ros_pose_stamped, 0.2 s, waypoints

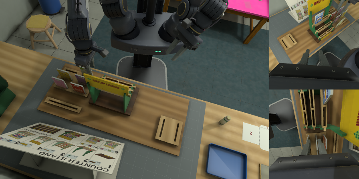R 442 -279 189, 0 0 -100, 97 -26 0, 24. L 410 71 274, 30 -47 -83, -84 -54 0, 31. Base. Camera 914 -93 874, -48 2 -88, -4 100 5
right_pose: {position: {x: 0.4419, y: -0.2790, z: 0.1887}, orientation: {x: -0.794, y: -0.608, z: -0.003, w: 0.000}}
right_gripper: {position: 0.0238}
left_pose: {position: {x: 0.4098, y: 0.0713, z: 0.2742}, orientation: {x: 0.838, y: -0.460, z: 0.257, w: 0.140}}
left_gripper: {position: 0.0312}
base: {forward: 0.0000, left: 0.0000, turn_left: 0.000}

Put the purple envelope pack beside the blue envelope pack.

right_pose: {position: {x: 0.4362, y: -0.3146, z: 0.1579}, orientation: {x: -0.794, y: -0.607, z: -0.002, w: 0.001}}
left_pose: {position: {x: 0.4101, y: 0.0713, z: 0.2741}, orientation: {x: 0.838, y: -0.460, z: 0.257, w: 0.140}}
base: {forward: -0.0001, left: -0.0001, turn_left: 0.000}
